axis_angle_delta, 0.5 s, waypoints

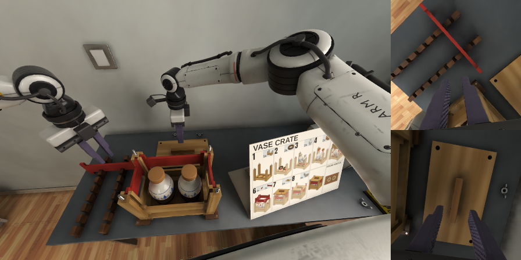R 545 -34 136, 0 0 -100, 99 -12 0, 45. L 454 234 195, 0 0 -100, 75 -66 0, 22. Base. Head -12 46. Camera 149 -17 579, 68 -15 -72, -21 -98 0

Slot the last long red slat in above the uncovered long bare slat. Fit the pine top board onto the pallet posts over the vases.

right position: 0.1 -0.1 -7.4; rotation: 0.23 -0.23 -0.95 1.5
left position: 4.2 4.4 -3.8; rotation: 0.01 -0.01 1.00 21.8
